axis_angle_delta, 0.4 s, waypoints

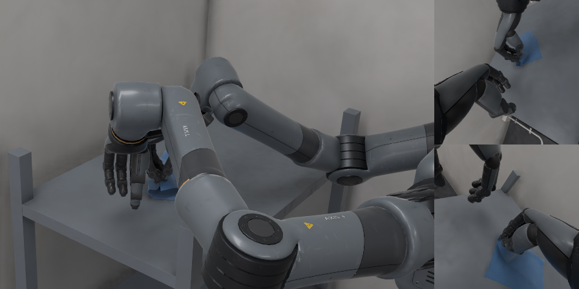R 604 115 1254, -5 -2 -100, 93 37 -6, 0, tips 17 44 122, 24 54 124, 6 56 124, -13 51 121. L 565 250 1286, -7 5 -100, -77 64 9, 36, tips 17 -21 124, 26 -73 124, 6 -73 125, -15 -73 121. Camera -128 1101 1912, 48 -77 -43, -83 -55 7

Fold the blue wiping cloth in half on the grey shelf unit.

right position: -1.9 -1.5 -1.4; rotation: -0.38 0.93 0.00 12.3; thumb: 0.1 0.6 -0.2; index: 0.0 -0.6 -0.3; middle: 0.0 -0.1 -0.1; ring: 0.0 -0.1 0.0
left position: -0.1 0.0 0.0; rotation: 0.92 0.00 -0.39 0.6; gripper: 3.6; thumb: 0.0 0.0 0.0; index: 0.0 -0.1 0.0; middle: 0.0 0.0 0.0; ring: 0.0 0.0 0.0
